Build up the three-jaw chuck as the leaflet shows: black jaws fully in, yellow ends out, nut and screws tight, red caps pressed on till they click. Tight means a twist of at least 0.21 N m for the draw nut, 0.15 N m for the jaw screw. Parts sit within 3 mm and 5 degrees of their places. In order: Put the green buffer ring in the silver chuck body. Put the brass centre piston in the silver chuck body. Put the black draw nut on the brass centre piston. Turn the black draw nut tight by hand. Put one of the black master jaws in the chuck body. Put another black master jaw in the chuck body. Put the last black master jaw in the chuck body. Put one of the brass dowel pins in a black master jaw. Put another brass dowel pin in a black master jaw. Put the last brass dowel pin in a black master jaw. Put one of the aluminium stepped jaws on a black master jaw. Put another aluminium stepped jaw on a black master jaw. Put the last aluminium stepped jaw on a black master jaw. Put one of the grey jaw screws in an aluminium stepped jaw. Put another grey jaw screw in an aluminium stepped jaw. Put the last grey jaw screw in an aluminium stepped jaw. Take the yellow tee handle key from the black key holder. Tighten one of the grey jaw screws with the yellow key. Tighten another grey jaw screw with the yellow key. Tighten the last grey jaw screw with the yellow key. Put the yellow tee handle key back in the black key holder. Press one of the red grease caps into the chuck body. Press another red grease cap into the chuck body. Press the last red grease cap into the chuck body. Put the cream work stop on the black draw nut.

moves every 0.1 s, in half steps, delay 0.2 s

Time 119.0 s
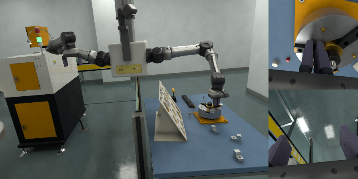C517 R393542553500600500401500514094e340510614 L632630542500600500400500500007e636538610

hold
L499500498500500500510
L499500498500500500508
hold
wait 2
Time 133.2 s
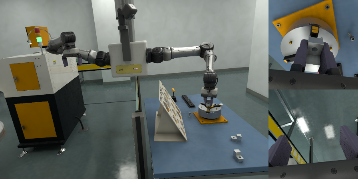C517 R393541553500600500401500514094e340510614 L616624535500600501413500550024e636541605

hold
L499504498
L500508500498502501500
L502510499
L502510499
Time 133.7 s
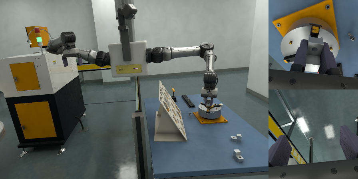C517 R393542553500600500401500514094e340510614 L617624535500600501413500549024e636542605

L500510500
L500512500
L500512500
L500512500
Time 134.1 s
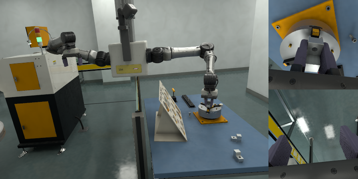C517 R393542553500600500401500514094e340510614 L617627535500600500414500550024e636542604

L500510500
L500510500
L500508500
L500506500
